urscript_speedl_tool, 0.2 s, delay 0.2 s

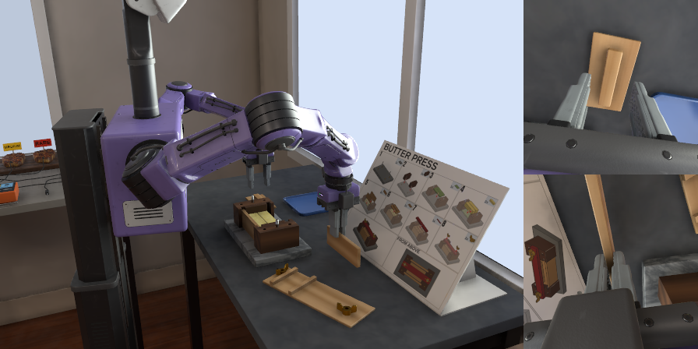R 175 567 1161, 0 100 0, -92 0 -40, 9. L -28 582 1565, -1 100 0, 93 1 37, 46. Base. Camera 651, -1 33 94, 100 3 0

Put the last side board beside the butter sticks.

speedl(in_tool([-0.236, 0.093, -0.113, 0.00, 0.00, 0.02]), a=5) # right
rq_move(255) # right
speedl(in_tool([0.000, 0.000, 0.000, 0.00, 0.00, 0.00]), a=5) # left
rq_move(129) # left
set_base([0.000, 0.000, 0.00])
